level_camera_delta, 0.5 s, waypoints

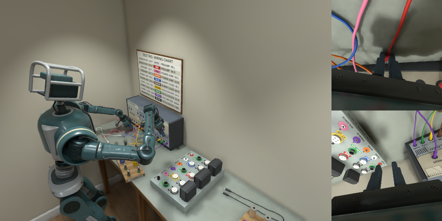R -39 718 1112, 33 93 17, -47 1 88, 25. L -318 963 1577, 53 85 6, -10 0 99, 11. Base. Camera 1779, -1 44 90, 100 2 0

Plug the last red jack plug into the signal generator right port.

R500500501 L439386527501468500489 B500500500
